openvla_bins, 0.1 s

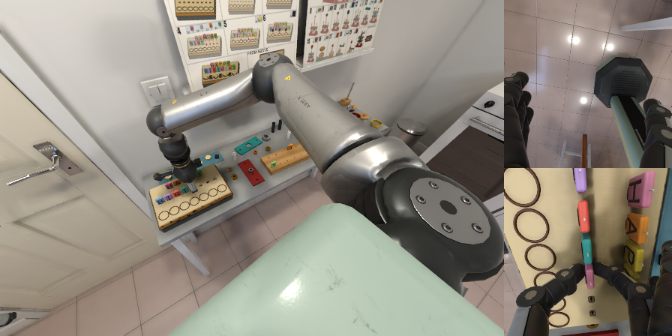R -229 69 705, -3 59 81, -51 -71 49, 5, tips 0 -11 144, 23 86 142, 0 12 147, -23 81 144. L -481 290 279, 0 63 77, 80 -47 38, 126, tips 0 76 145, 23 -74 147, 0 -74 147, -23 -74 147. Base. Head -37 51. Camera 661, 0 -63 -77

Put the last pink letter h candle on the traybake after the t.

128 128 128 128 128 128 12 128 126 128 128 128 128 128 129 128 128 128 128 128 128 128 128 128 128 255 128 128 128 128 128 128 128 128 128 128 128 128 128 128 128 128 128
